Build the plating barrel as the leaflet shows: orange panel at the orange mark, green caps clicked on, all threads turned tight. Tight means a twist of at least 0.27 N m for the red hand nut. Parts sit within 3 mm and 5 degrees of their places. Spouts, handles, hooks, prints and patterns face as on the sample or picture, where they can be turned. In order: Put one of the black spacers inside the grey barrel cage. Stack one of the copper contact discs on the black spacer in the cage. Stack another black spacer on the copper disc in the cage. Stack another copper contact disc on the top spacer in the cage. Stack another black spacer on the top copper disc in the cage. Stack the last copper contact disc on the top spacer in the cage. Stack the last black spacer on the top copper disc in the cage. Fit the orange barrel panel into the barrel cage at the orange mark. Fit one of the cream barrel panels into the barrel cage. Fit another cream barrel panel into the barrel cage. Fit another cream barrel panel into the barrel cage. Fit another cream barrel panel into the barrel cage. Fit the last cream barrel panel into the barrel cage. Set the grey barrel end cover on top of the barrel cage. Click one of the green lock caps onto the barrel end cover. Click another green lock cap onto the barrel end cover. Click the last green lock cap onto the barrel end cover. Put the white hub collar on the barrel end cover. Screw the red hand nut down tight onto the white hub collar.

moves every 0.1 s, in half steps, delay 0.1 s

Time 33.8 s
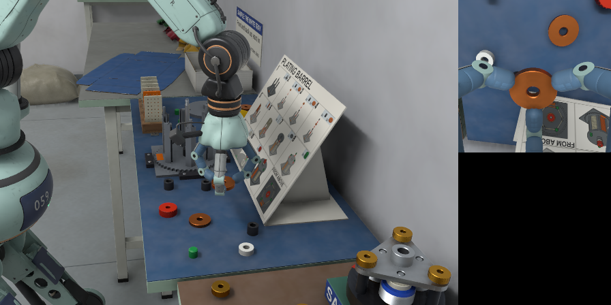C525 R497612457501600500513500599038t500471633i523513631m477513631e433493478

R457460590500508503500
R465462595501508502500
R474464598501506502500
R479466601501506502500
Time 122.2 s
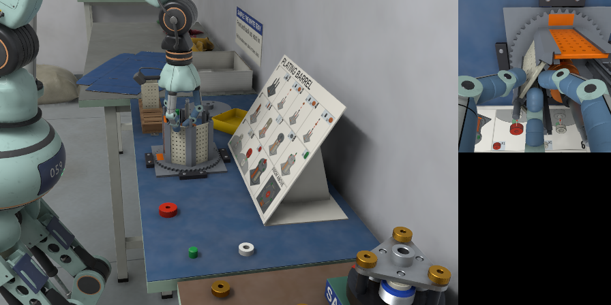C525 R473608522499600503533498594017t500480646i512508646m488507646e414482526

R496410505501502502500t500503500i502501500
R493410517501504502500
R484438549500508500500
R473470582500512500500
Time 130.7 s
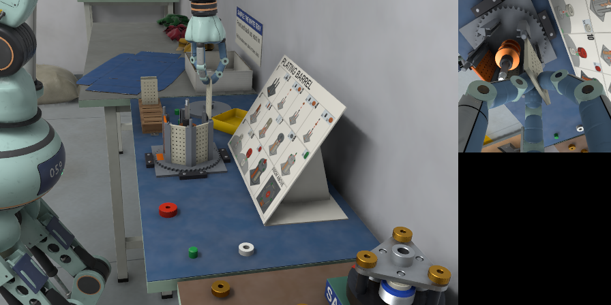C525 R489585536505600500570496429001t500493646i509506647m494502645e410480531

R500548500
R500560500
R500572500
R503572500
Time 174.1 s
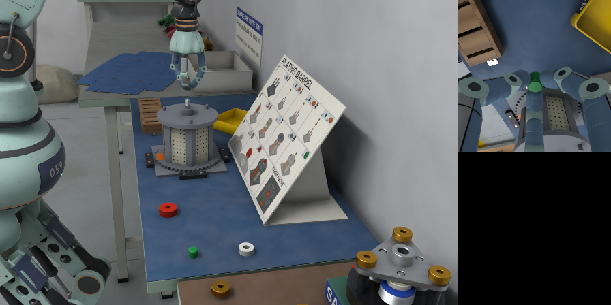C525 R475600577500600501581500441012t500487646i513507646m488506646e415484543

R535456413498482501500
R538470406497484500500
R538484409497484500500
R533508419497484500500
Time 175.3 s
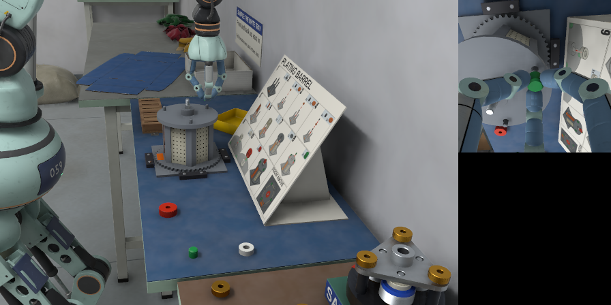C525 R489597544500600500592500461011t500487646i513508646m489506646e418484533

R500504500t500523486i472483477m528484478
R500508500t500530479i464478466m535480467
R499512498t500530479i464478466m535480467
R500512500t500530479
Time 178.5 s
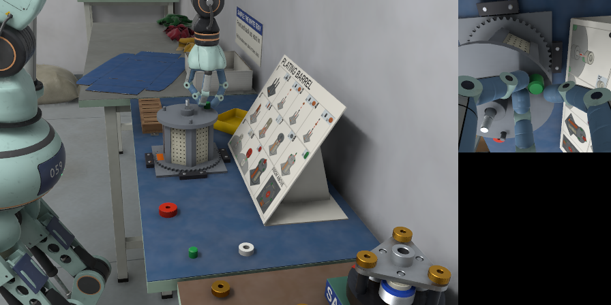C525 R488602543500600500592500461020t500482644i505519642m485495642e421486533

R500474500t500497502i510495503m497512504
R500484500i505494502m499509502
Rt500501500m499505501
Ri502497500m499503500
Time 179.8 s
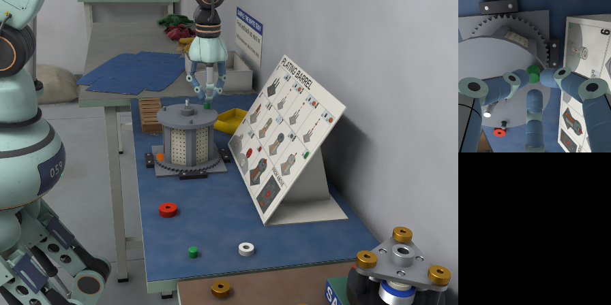C525 R489598544500600500592500461013t500486647i513507647m487508647e419485533

R500502500t500504498i494497497m506497497
R500502500t500513493i483490489m516491490
R500504500t500500501i499500500m501499500
R500506500t500498502i502501502m498501502
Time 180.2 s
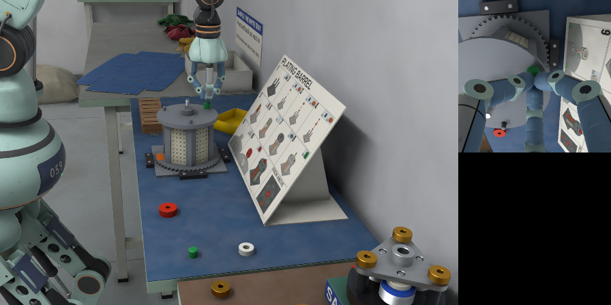C525 R489599544500600500592500461000t500492645i506503645m493504644e419485533

R500510500
R500512500
R500516500
R500522500i501501500
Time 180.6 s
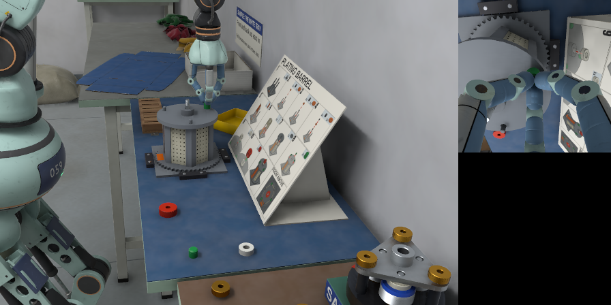C525 R489600544500600500592500461003t500491646i508504647m491505646e420485533

R500526500
R500530500
R502532499
Rt500501500i497497498m504497498
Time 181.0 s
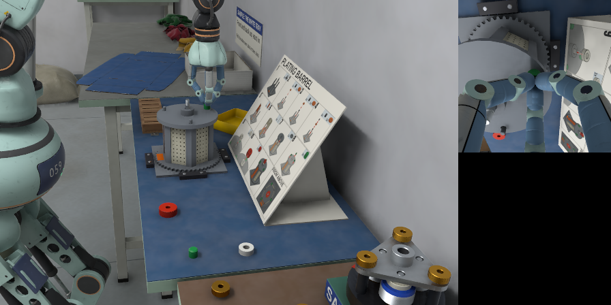C525 R489601544501600500592500461003t500492645i508505646m491506646e420485533

R503528500t500503499i494496497m507495497
R503518500
R503510500
R502504499
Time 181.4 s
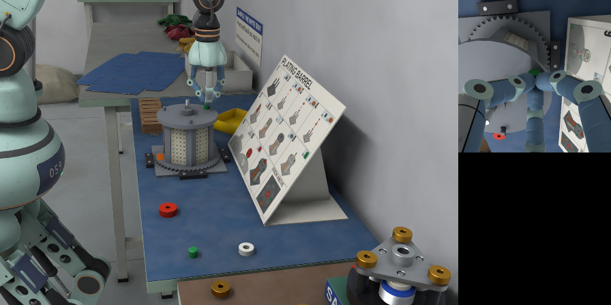C525 R489601544500600500592500461003t500492645i508505646m491506646e420485533

R500500500
Ri494496497
Rt500504498i493496496m508495495
Rt500505497i492495495m509495494
Rt500506497i491494494m510494494
R500498500
R500486500t500500499i497498497m504497496
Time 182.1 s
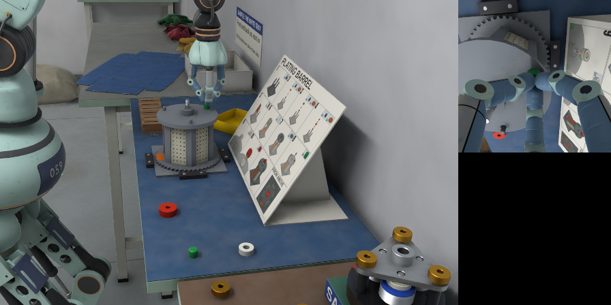C525 R489600543500600500592500461003t500491645i508505646m491505647e420485533

R499470506t500491501i506503500m495503499
R492452520500504500500t500484502i514508502m487507501
R485446541500508500500m487508502
R476468569500510500500
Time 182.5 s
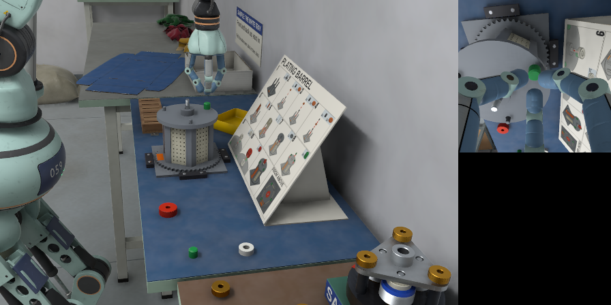C525 R488593546500600500591500459018t500481646i514508646m486508645e417483533

R468498589500512500500m496502501
R466522599501514502500
R464534597501514502500
R466540593501514502500
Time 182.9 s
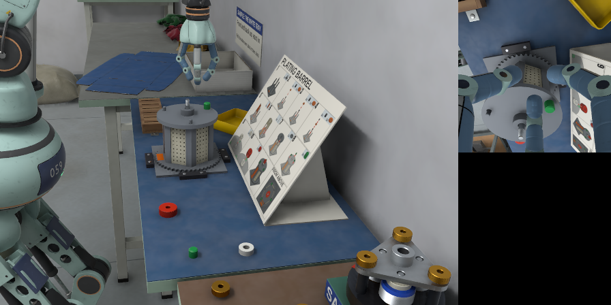C525 R480594568500600500586500449031t500477647i520511647m480512647e414483540

R467544591501514502500
R468550589502514499500
R470552588502514499500
R471554586503516500500
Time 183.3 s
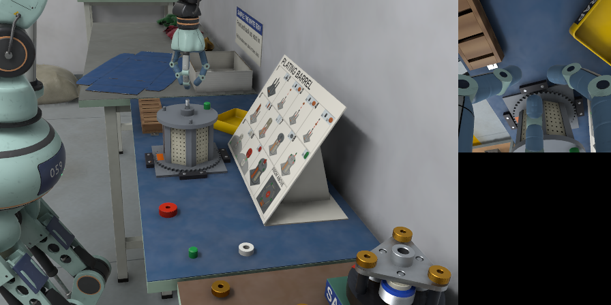C525 R474603585500600499581499441031t500477647i520511647m480512647e417485546

R469556584501514502500
R469560584500514500500
R471564580502514499500
R476564569503514500500
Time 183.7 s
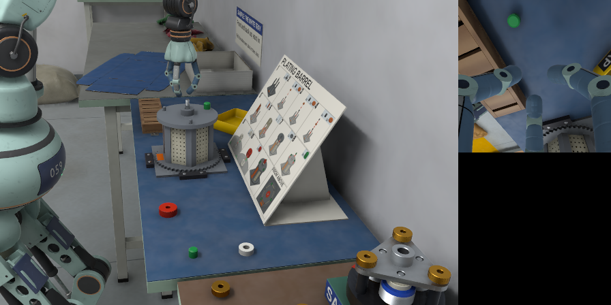C525 R467616604500600499574499433031t500477647i520511647m480512647e422492558

R481560556503512500500
R489546535502508499500
R493532517
R498516504
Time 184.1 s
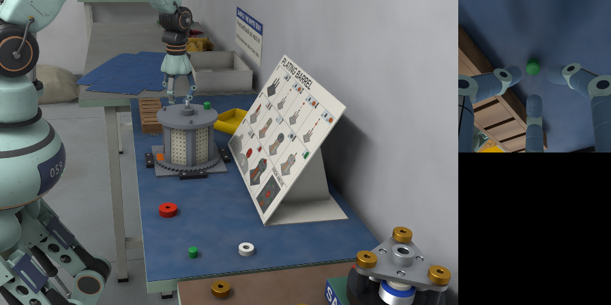C525 R463628614500600499569499427031t500477647i520511647m480512647e426499569

hold
hold
hold
R501510502
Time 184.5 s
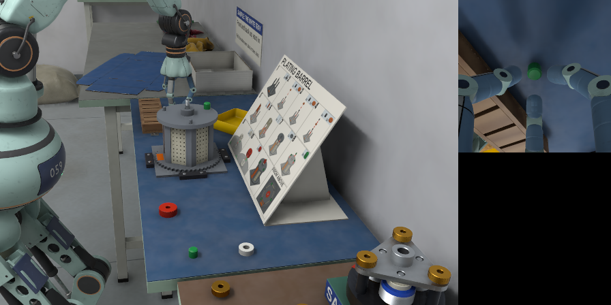C525 R463629614500600500569500427031t500477647i520511647m480512647e427500570

R500520503
R500524503
R501520502
R500512500
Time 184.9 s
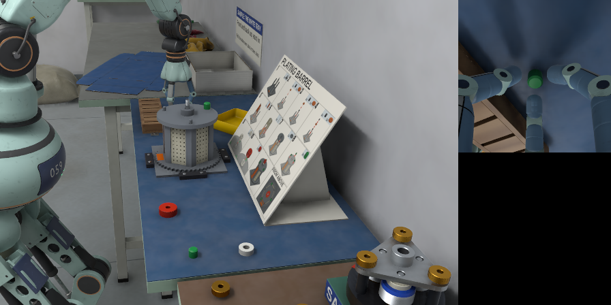C525 R463633615500600500569500427031t500477647i520511647m480512647e428502572

R500504500
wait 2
Rt500505500i495497500m505497500
hold
Rt500505500i495497500m505497500
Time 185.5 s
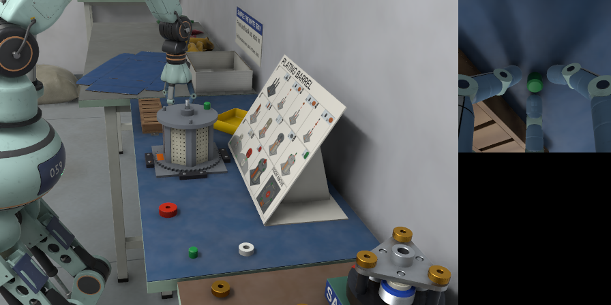C525 R463634615500600500569500427029t500477647i520511647m480511647e429503572

Rt500505500i495497500m505497500
Rt500505500i495497500m505497500
Rt500505500i495497500m505497500
Rm501499500
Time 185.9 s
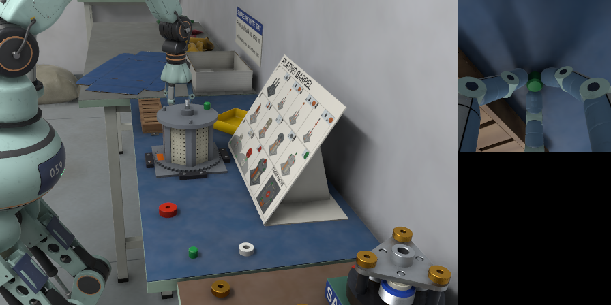C525 R463634615500600500569500427016t500484647i514508647m486508647e429503572

Rt500504497i494497496m506497496
Rt500508496i489494493m512494493
Rt500511494i485492490m516491490
R500494500i486492492m514492492
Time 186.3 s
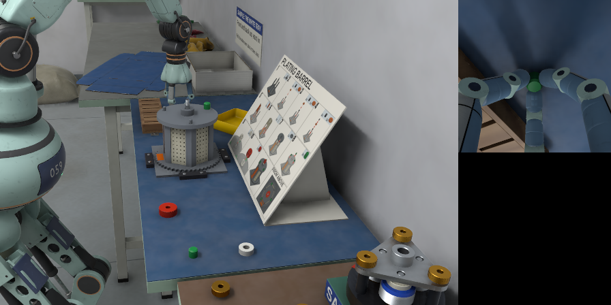C525 R463634615500600500569500427012t500486646i512507647m487507647e429503572

R500480497
R499464486500498500500
R499446464500494500500
R499434441500490500500
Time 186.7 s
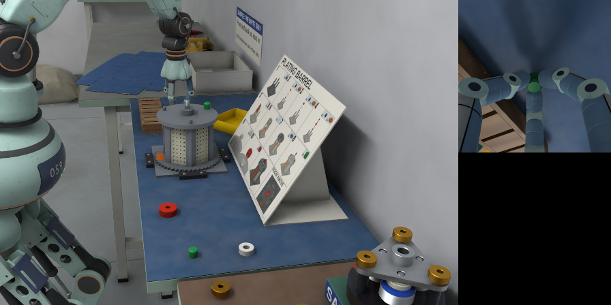C525 R463630614500600500569500428011t500486646i512506646m488507646e427501570

R499432424498486501500
R498434415498484501500
R498438412500484500500
R497442411498486501500
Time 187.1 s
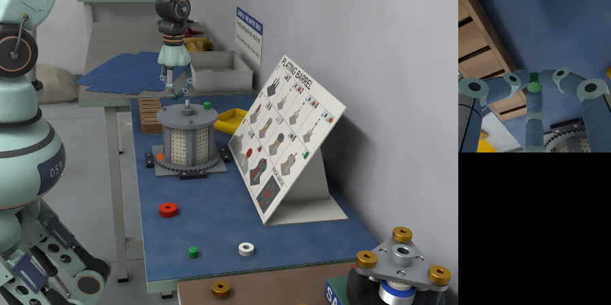C525 R463615598500600500576500435011t500486646i512506646m488507646e420489556

R498444408498486501500
R498446408498486501500
R498448405498484501500
R498452405498484501500
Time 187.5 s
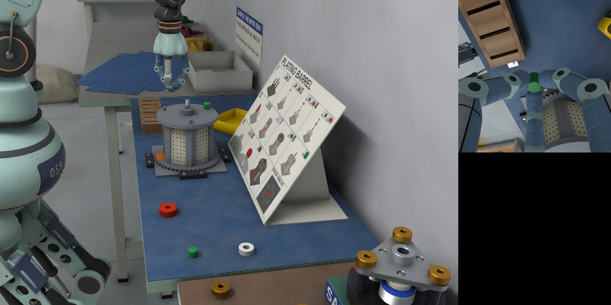C525 R463602578500600501583500444011t500486646i511506646m488507646e410481542

R500456404497486500500
R497462401497486500500
R498468398498484501500
R498488402498486501500
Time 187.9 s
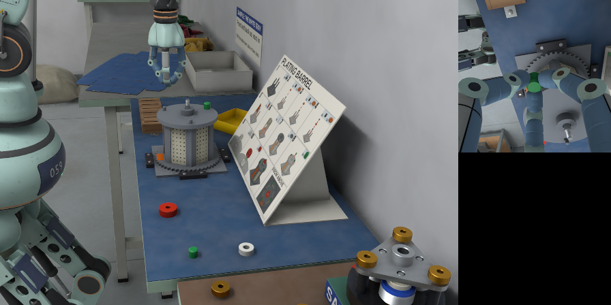C525 R462593557500600501589500453011t500486646i511506646m488507646e398476533

R501514416497488500500
R501530440497490500500
R501534470
R500526490
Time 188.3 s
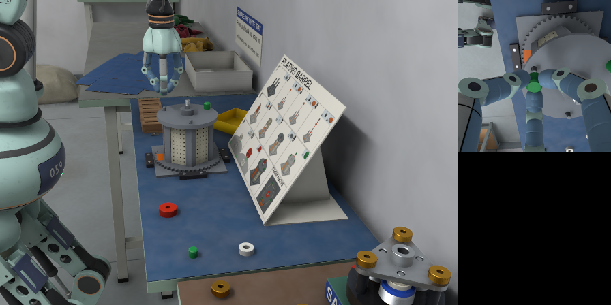C525 R462594539500600501593500462011t500486646i511506646m488507646e396476530

R502512499
Ri487493493m513491492
hold
hold
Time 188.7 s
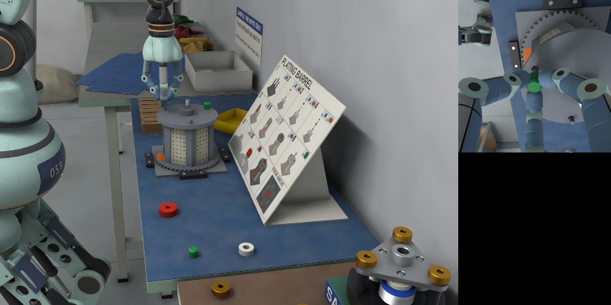C525 R462597538500600500593500463011t500486646i511506646m488507646e398476530

R501502502t500518490i478488485m523486484
R501506502t500528481i467481471m534480470
R501510502t500531478i464479467m537478465
R500512500
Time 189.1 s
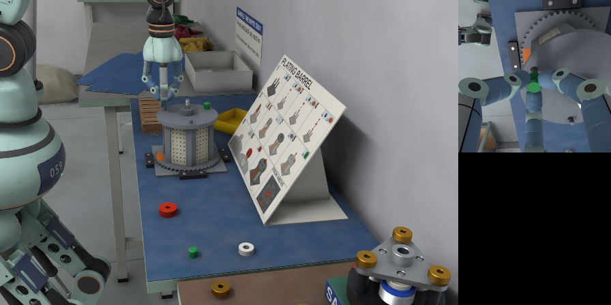C525 R462598538500600500593500463010t500487646i510506646m488506646e399476530

R500512500i466480468
R502510499
R500510500
R500512500
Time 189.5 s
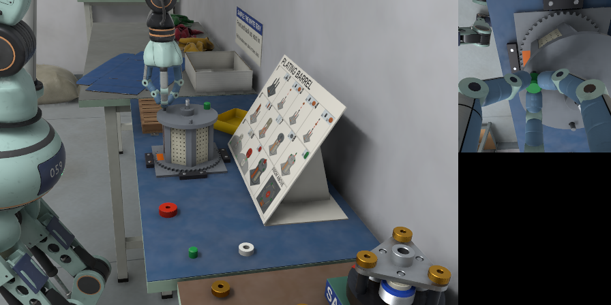C525 R462600538500600500593500463010t500487645i510506645m488506646e401477530

R500512500
R500512500
R500512500
R500514500
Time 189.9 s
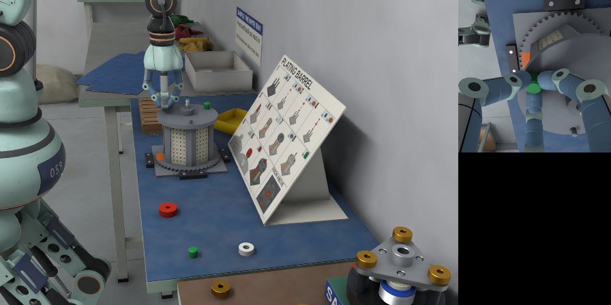C525 R462603538500600500593500462009t500487645i510506645m488506646e402477531

R500518500
R499520498
R499522498t499529480i467480471m537479466
R500526500i466480468m537480467
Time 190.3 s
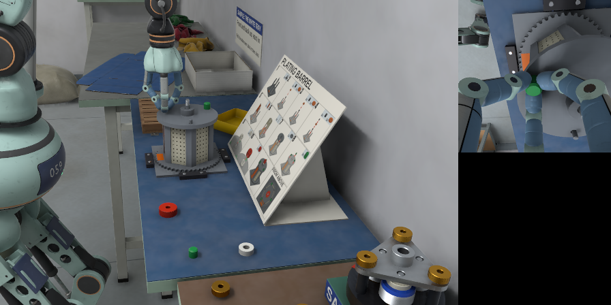C525 R462604538501600500593499462009t500488645i510505645m488506645e403478531

R500530500
R503500500500500500500
R502500499
hold
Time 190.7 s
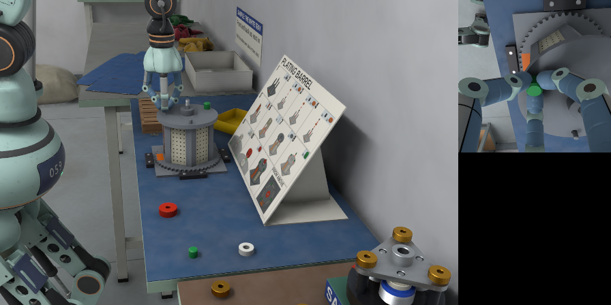C525 R463603538500600500593500462009t500488645i510505645m488507645e403478531

hold
hold
hold
R500502500501500502500t500526483i468482472m534480471
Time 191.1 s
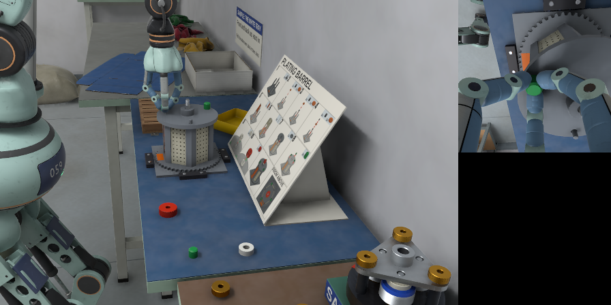C525 R462604538500600500593499462009t500488645i510505645m488507645e403478531

Rt500513494i483491490m517490490
Rt500499500i500500501m500500501
R499500498t500498500i502501500m498501500
R499490498t500496500i503502500m497502500
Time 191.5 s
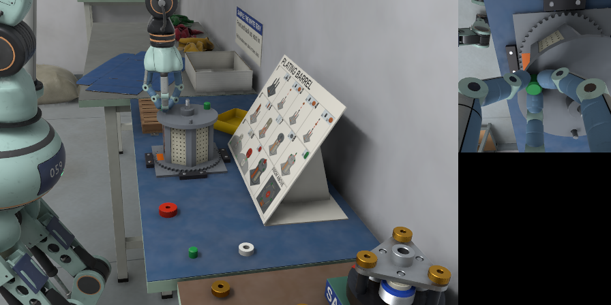C525 R462603538500600500593500462012t500486646i511506646m487508646e403478531

R499476498t500492500i507505499m494504499
R496450491t500491501i508505500m493504500
R488432477t500494501m495502501
R481440447i503502501
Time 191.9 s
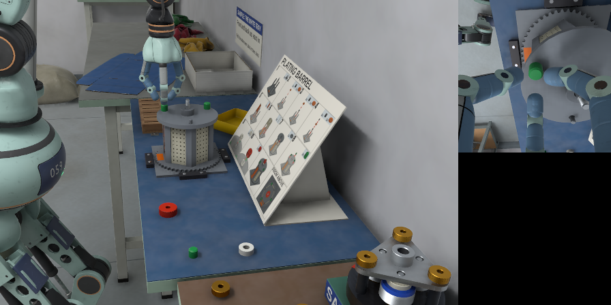C525 R461594536500600500593500462030t500477646i520511646m481512646e394475530

R477462418
R483488401
R491508395
R500522394
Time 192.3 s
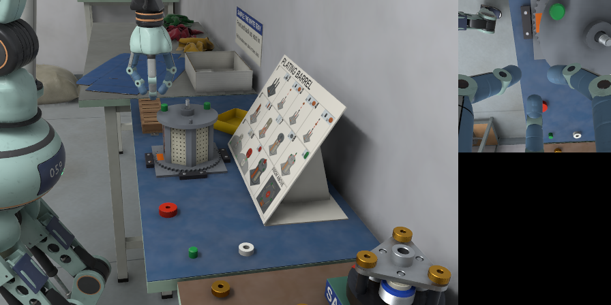C525 R458589519500600501593500462031t500476647i520512646m480512647e389474529

R507528394
R511532396
R516534399
R522538400
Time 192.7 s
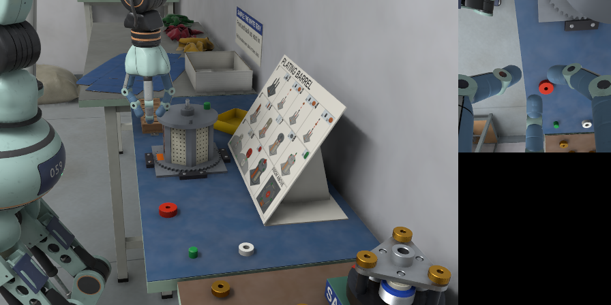C525 R460595496500600502593501462031t500476647i520512646m480512647e397476525

R526540402
R530540402497498500500
R533542402
R534544404497500500500
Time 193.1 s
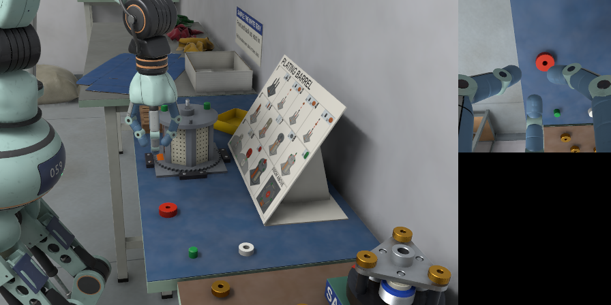C525 R465603475500600501593501463031t500476647i520512646m480512647e411482514

R538546406
R540546409
R543548412
R545550416
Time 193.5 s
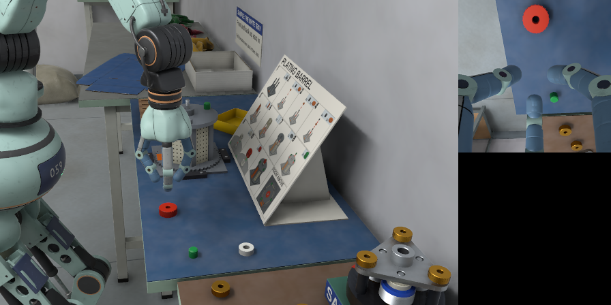C525 R474612455499600501593501463031t500476647i520512646m480511647e422492501

R546552417
R544554424
R537554436
R526544461
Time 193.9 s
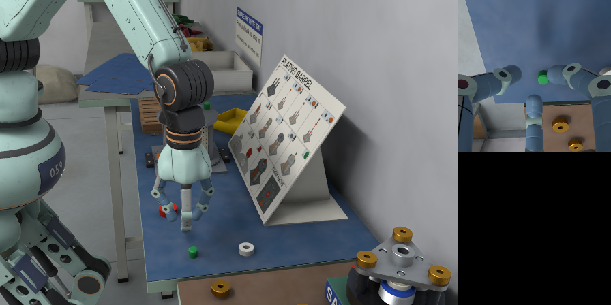C525 R484625437499600501593501463031t500476647i520512646m480511647e434511485

R516532481
R507516493
hold
hold
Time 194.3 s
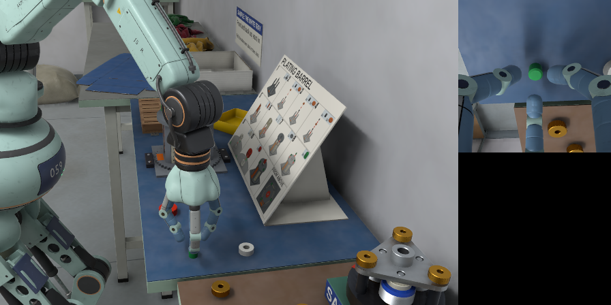C525 R486629434500600500593500463031t500476647i520512646m480511647e436515483

hold
R501512502
R501522502
R501524502
R501522502
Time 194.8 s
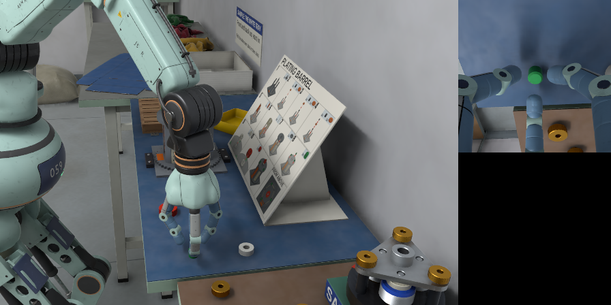C525 R486631434500600500593500463031t500476647i520512646m480511647e436516482

R501514502
hold
hold
Rt500505500i496498500m505497500
hold
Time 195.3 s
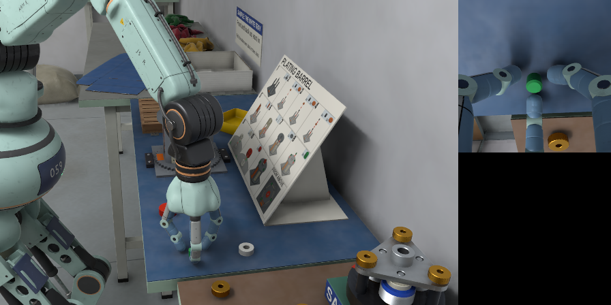C525 R486634434500600500593500463031t500476647i520512646m480511647e437518482

Rt500505500i496498500m505497500
Rt500505500i496498500m505497500
Rt500505500i496498500m505497500
Rt500505500i496497500m505497500
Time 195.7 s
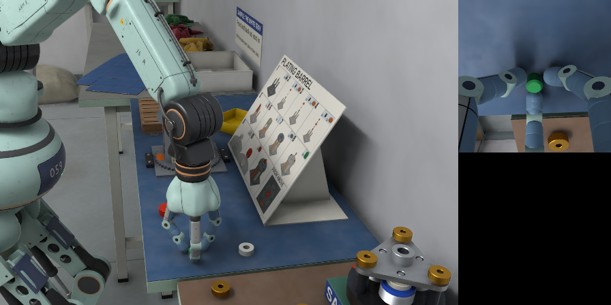C525 R486634434500600500593500463020t500482647i516509647m485508647e437518482

Rt500505500i496497500m506497499
Rt500501499i499499499m503499498
Rt500505497i494497496m507496495
Rt500509495i488494493m512492492
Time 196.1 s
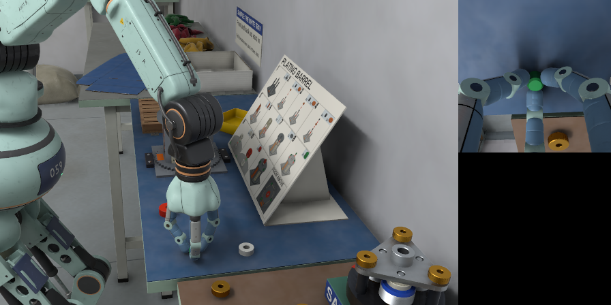C525 R486634434500600500593500463014t500485647i514508647m488507647e437518482

R500498500t500512494i486492492m514491491
R500488500
R500474503m514492493
R498452514500496500500
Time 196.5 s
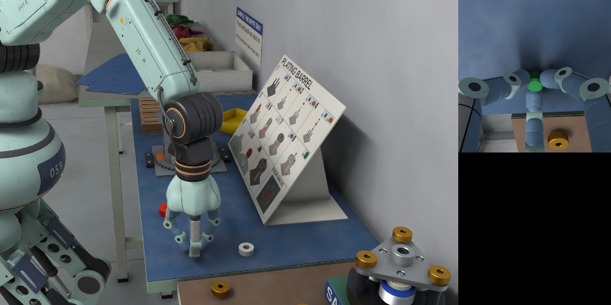C525 R486633434500600500593500463011t500486646i513508646m489506646e437517482

R498432528500492500500
R498426548500488500500
R495430568500488500500
R493436579500486500500
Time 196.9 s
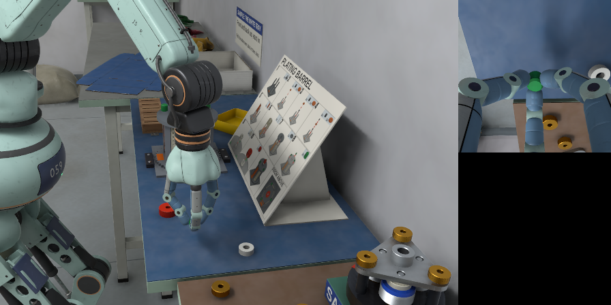C525 R486620440500600500595500468011t500486646i513508646m489506647e433507489

R494444584501486502500
R496448590501486502500
R494454591501488502500
R494460594501488502500
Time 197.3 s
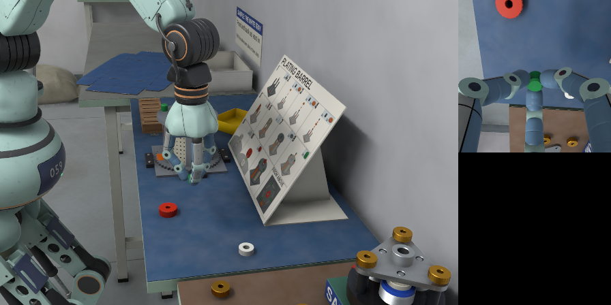C525 R484607459500600499598500478011t500486646i513508646m489506647e427495501

R493462596501486502500
R493466596500486500500
R494468598502486499500
R494474598503486500500
